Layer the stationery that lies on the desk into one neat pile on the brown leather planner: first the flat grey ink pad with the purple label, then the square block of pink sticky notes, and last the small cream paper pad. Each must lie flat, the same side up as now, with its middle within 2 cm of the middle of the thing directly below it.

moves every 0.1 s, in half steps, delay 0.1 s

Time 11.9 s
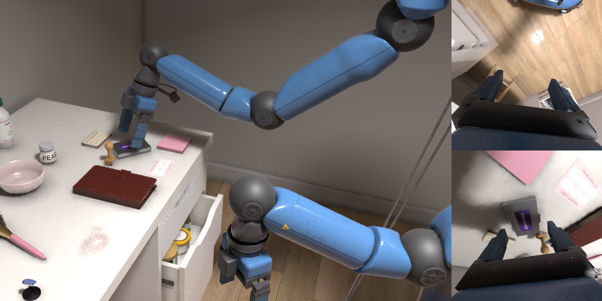C532 R449671534471594484549500413082e539635517 L518678405500600500545500411094e594645400

R500528500
R500522500
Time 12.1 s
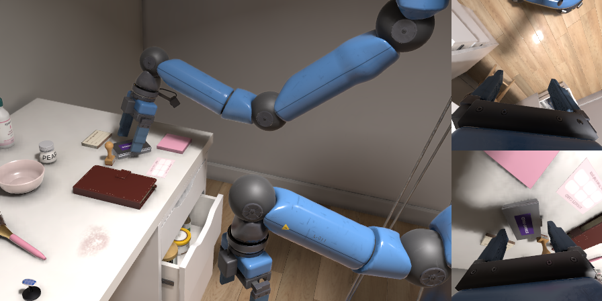C532 R449674534471594483549500413082e540636517 L518678405500600500545500411094e594645400

R500512500
hold
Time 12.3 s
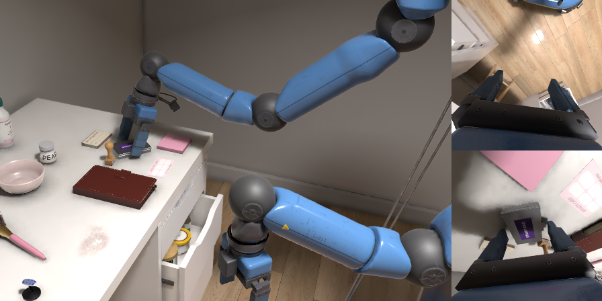C532 R449677534471594483549500413082e540636516 L518678405500600500545500411094e594645400

hold
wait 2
R500500500500498500478
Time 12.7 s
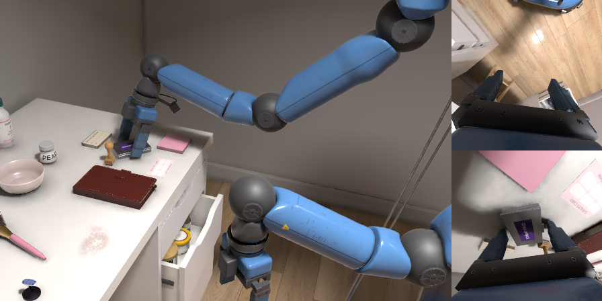C532 R449677534471594483549500413082e540637516 L518678405500600500545500411094e594645401

hold
hold
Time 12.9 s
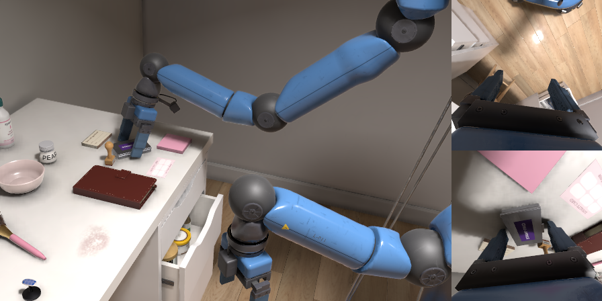C532 R449677534471594483550500413082e540637516 L518678405500600500545500411094e594645401

hold
hold
hold
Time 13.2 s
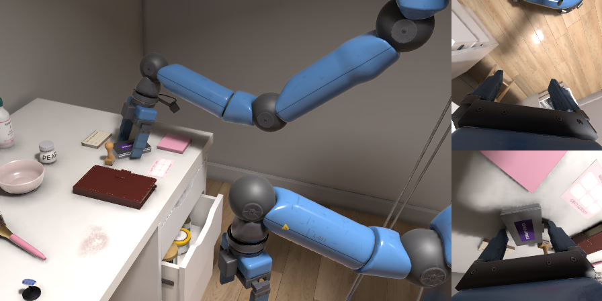C532 R449677534471594483550500413082e540636517 L518678405500600500545500411094e594645400

hold
hold
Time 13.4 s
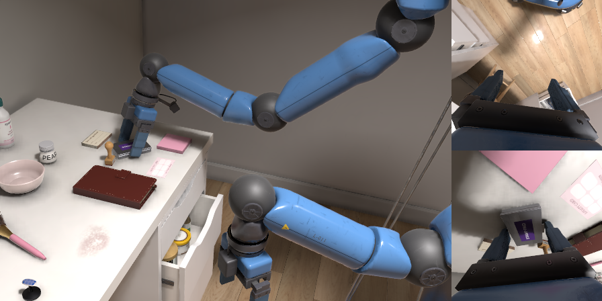C532 R449677534471594483550500413066e540636517 L518678405500600500545500411094e594645400

hold
R501498502500500500493
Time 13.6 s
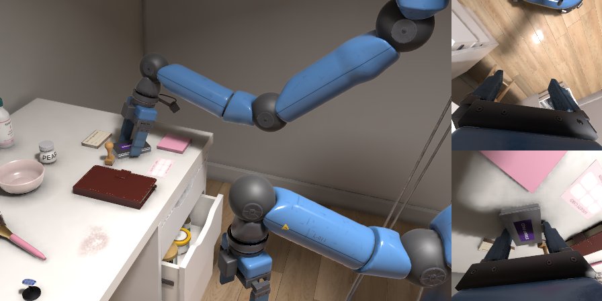C532 R449677534471594483550500413065e540636517 L518678405500600500545500411094e594645400

R503498500500500500504
hold
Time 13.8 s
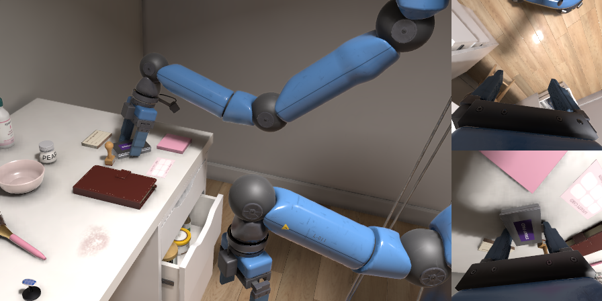C532 R449677534471594483550500413065e540636517 L518678405500600500545500411094e594645400

R500500500
hold
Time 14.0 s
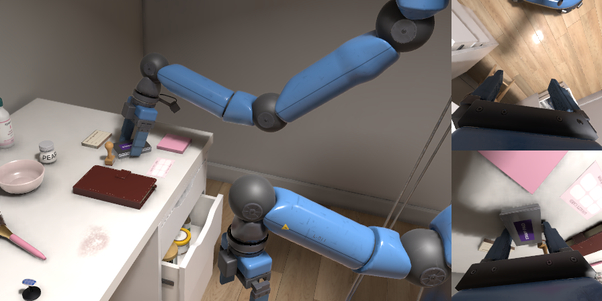C532 R449677534471594483550500413065e540637517 L518678405500600500545500411094e594645400

hold
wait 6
R501478502500500500506
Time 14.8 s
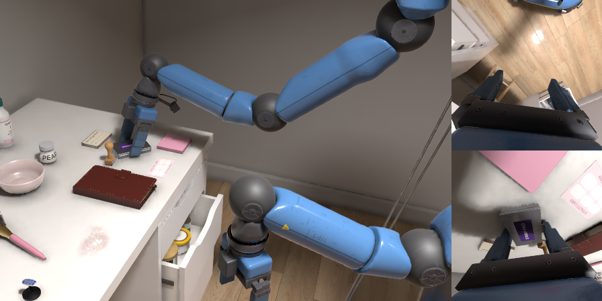C532 R449677534471594483550500413065e540636517 L518678405500600500545500411094e594645400

R501456502
R503428503500502500500
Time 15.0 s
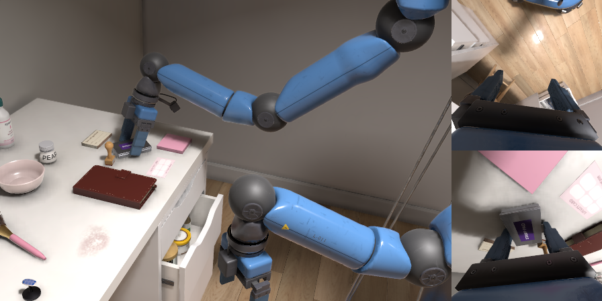C532 R449676535471594483550500413065e540636517 L518678405500600500545500411094e594645400

R506412501500506500500
R505414483500518500500
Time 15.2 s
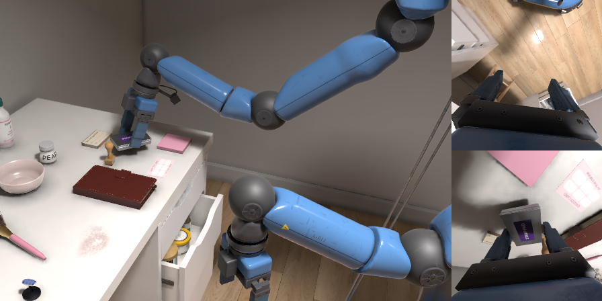C532 R450669535471594483549500413066e539635517 L518678405500600500545500411094e594645400

R500430462500530500500
R497456441500536500500
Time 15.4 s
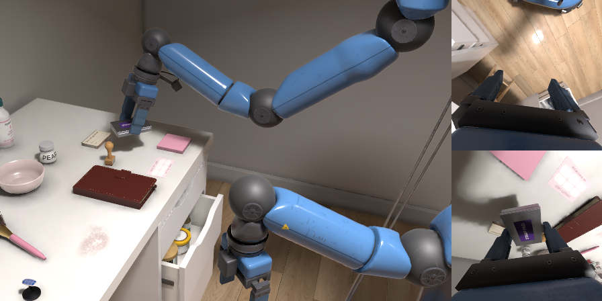C532 R450659534469594485544500410066e538634517 L518678405500600500545500411094e594645400

R494480428500536500500
R493494424500536500500
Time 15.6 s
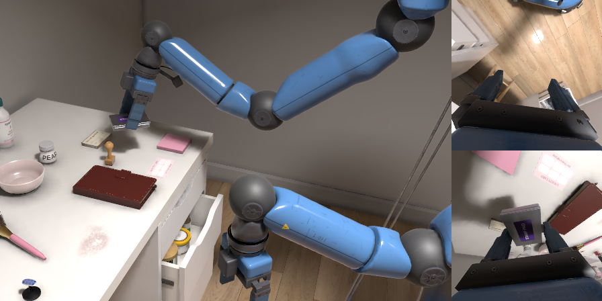C532 R450654528468594490531500405066e537635513 L518678405500600500545500411094e594645401

R493498424500536500500
R494498423498536501500
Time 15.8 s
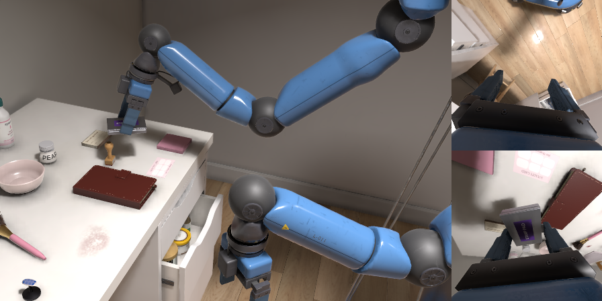C532 R449653519467594494518500402066e537636508 L518678405500600500545500411094e594645400

R494500423498536501500
R496506424500536500500
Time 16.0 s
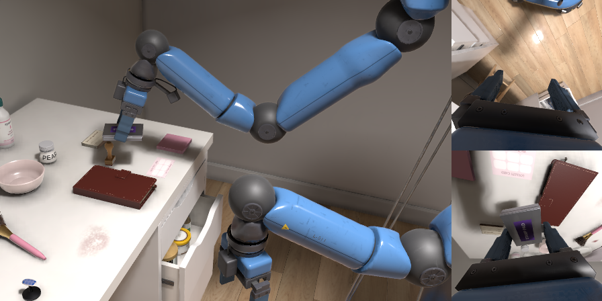C532 R448653511466594499504500400066e537637502 L518678405500600500545500411094e594645400

R495514427500534500500
R496534437500532500500
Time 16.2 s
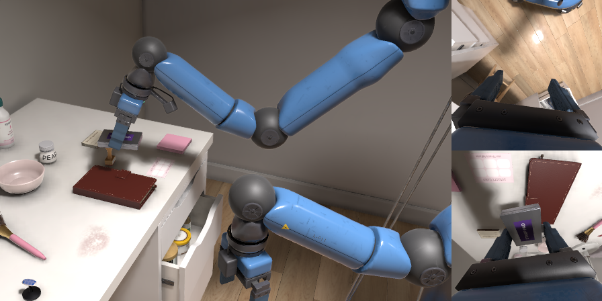C532 R448653502466594504490500401066e537638497 L518678405500600500545500411094e594645401

R498548450500530500500
R498548468500518500500
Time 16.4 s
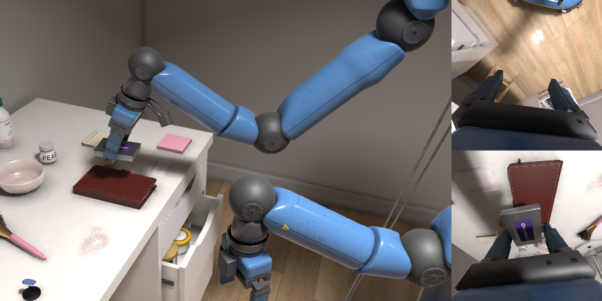C532 R447657495467594508477500403066e538638492 L518678405500600500545500411094e594645401

R500538484498506501500
R501522494498502501500
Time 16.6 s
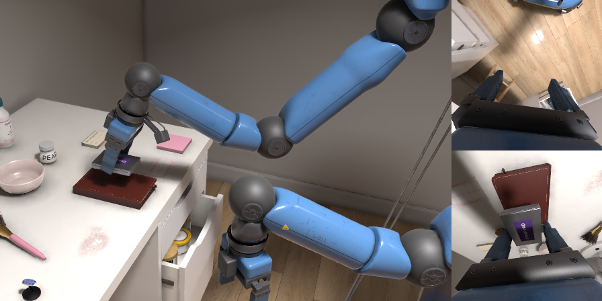C532 R447662491468594511470501405066e539639490 L518678405500600500545500411094e594645400

hold
hold
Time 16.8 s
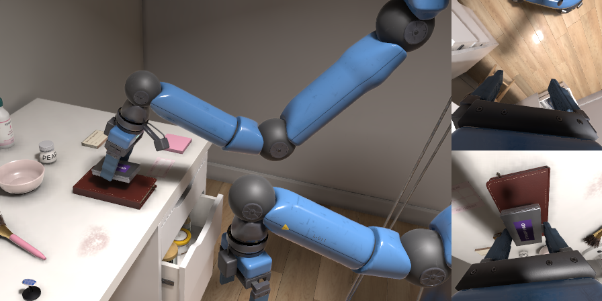C532 R447666490467594511469500405066e540640489 L518678405500600500545500411094e594645400

hold
hold
hold
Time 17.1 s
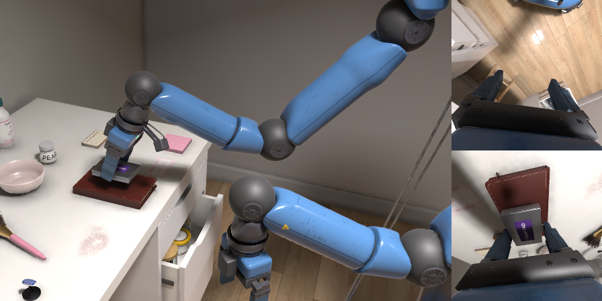C532 R447665490467594510469500405066e540640489 L518678405500600500545500411094e594645401

hold
R501496502
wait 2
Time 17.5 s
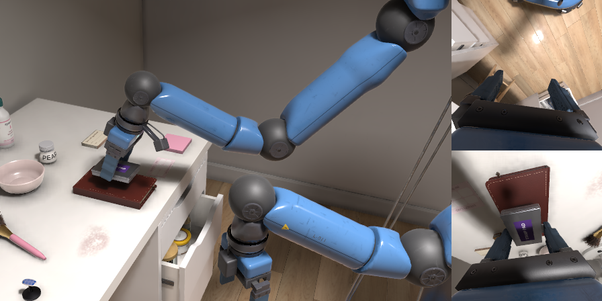C532 R447665490467594510469500405066e540640490 L518678405500600500545500411094e594645400

hold
R502514499
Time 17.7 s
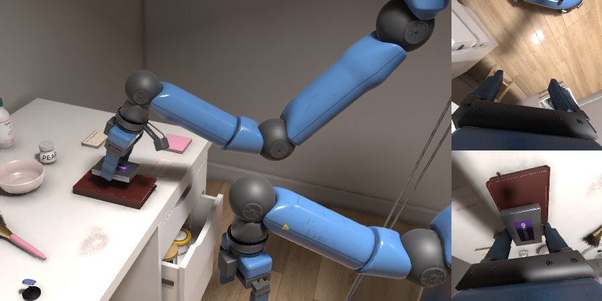C532 R447665490467594510469500405066e540640490 L518678405500600500545500411094e594645400

R502526499502500499500
R502528499
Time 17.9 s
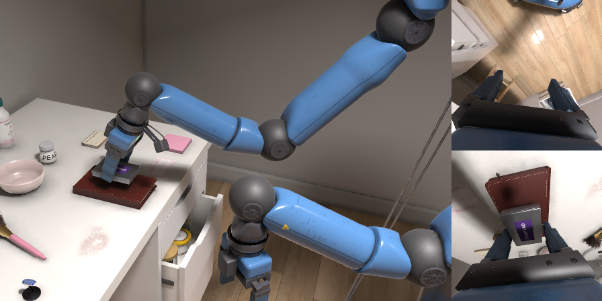C532 R447667490468594511469500405066e540641490 L518678405500600500545500411094e594645400

R500522500500500500500
R500512500
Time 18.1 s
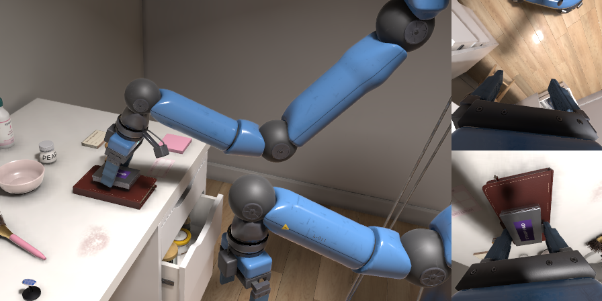C532 R447670490468594511469501405066e541641489 L518678405500600500545500411094e594645400

hold
R502498499
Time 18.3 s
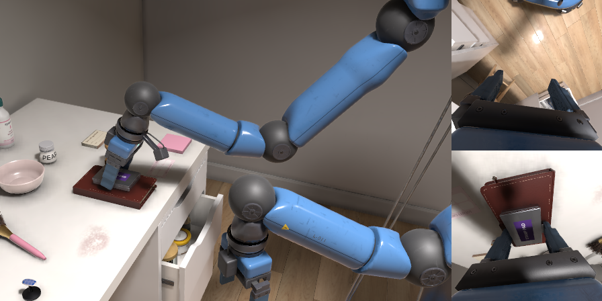C532 R447671490468594511469500405066e542642489 L518678405500600500545500411094e594645400

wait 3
R500500500500500500513
hold
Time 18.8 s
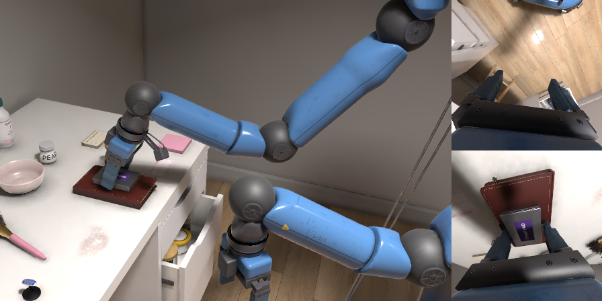C532 R447671490468594511469500405066e542642489 L518678405500600500545500411094e594645400

hold
hold
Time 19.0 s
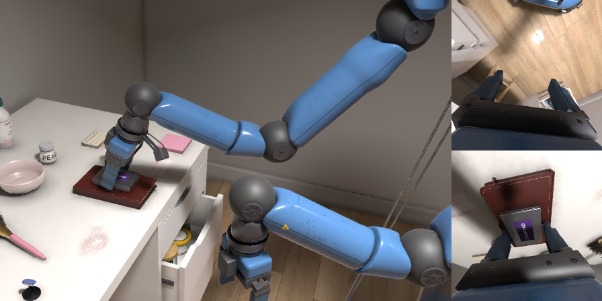C532 R447671490468594511469500405070e542642489 L518678405500600500545500411094e594645400

hold
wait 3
R501480502500500500515
